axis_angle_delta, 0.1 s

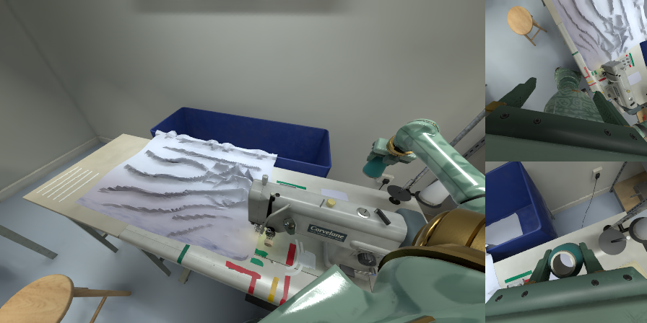R 310 -741 235, 29 -41 -87, -82 -57 -1, 50. L 333 130 691, 11 0 -99, 0 -100 0, 110. Base. Head -28 42. Camera 123 -40 673, 66 -35 -67, -47 -88 0

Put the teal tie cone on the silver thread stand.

right position: -2.6 -1.7 1.5; rotation: 0.01 0.01 -1.00 1.5; gripper: 4.4
left position: 0.0 0.0 0.0
base: 0.0 0.0 0.0
